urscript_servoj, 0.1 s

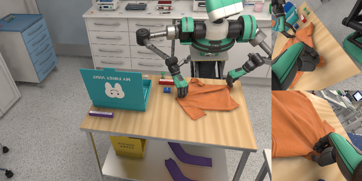R joints 92 85 -88 125 77 -46 11, 482 -251 816, 0 1 -100, 84 54 1, 13, tips 15 33 124, 22 61 126, 4 61 125, -12 61 122, -28 63 110. L joints 52 43 -38 121 87 -87 -38, 402 74 835, 0 0 -100, 14 99 0, 0, tips 20 -55 118, 21 -65 127, 4 -47 121, -12 -50 122, -28 -52 109. Torso joints 157. Base. Camera 1619 -419 1739, -78 -9 -62, -7 100 -6
servoj([1.6115, 1.4784, -1.5331, 2.1751, 1.3511, -0.8006, 0.1885]) # right
rq_move(220) # right
set_thumb([0.015, 0.033, 0.124]) # right
set_index([0.022, 0.061, 0.126]) # right
set_middle([0.004, 0.061, 0.125]) # right
set_ring([-0.012, 0.061, 0.122]) # right
set_little([-0.028, 0.063, 0.110]) # right
servoj([0.9124, 0.7495, -0.6681, 2.1103, 1.5230, -1.5200, -0.6636]) # left
rq_move(255) # left
set_thumb([0.020, -0.055, 0.118]) # left
set_index([0.021, -0.065, 0.127]) # left
set_middle([0.004, -0.047, 0.121]) # left
set_ring([-0.012, -0.050, 0.122]) # left
set_little([-0.028, -0.052, 0.109]) # left
set_torso([0.157])
set_base([0.000, 0.000, 0.0000])

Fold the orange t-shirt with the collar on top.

servoj([1.6100, 1.4826, -1.5329, 2.1733, 1.3568, -0.8001, 0.1805]) # right
rq_move(221) # right
set_index([0.021, 0.060, 0.125]) # right
set_little([-0.028, 0.064, 0.110]) # right
servoj([0.9132, 0.7486, -0.6687, 2.1092, 1.5231, -1.5208, -0.6636]) # left
set_thumb([0.021, -0.079, 0.102]) # left
set_index([0.020, -0.033, 0.113]) # left
set_middle([0.005, -0.045, 0.120]) # left
set_base([0.000, 0.000, 0.0001])
